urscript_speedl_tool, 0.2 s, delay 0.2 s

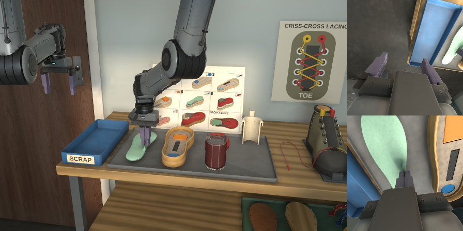R -105 509 1083, 0 100 0, 98 0 -21, 5. L -424 322 1135, 0 100 0, 99 0 -17, 94. Base. Camera 548, 0 35 94, 100 0 0

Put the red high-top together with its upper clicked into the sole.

speedl(in_tool([0.001, 0.000, -0.023, 0.00, 0.00, 0.00]), a=5) # right
rq_move(254) # right
speedl(in_tool([0.000, 0.000, 0.000, 0.00, 0.00, 0.00]), a=5) # left
rq_move(0) # left
set_base([0.000, 0.000, 0.00])
